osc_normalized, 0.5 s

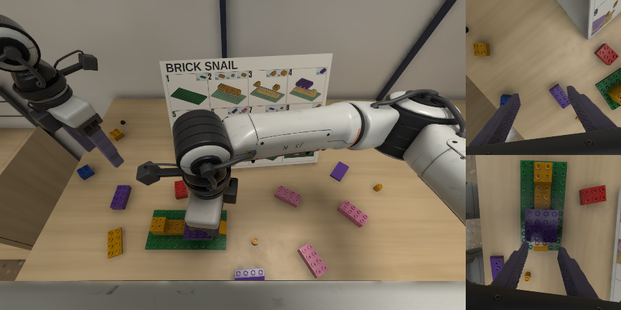R 291 38 79, 0 1 -100, 99 -11 0, 53. L 431 316 127, 0 0 -100, -48 -88 0, 86. Base. Head 0 54. Camera 143 0 521, 58 0 -81, 0 -100 0

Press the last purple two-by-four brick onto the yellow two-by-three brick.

[0.065, -0.713, -0.028, 0.010, -0.002, -0.390, 0.17, -0.139, -0.029, -0.140, 0.002, -0.009, -0.553, -0.34, 0.000, 0.000, 0.000, 0.000, 0.000]
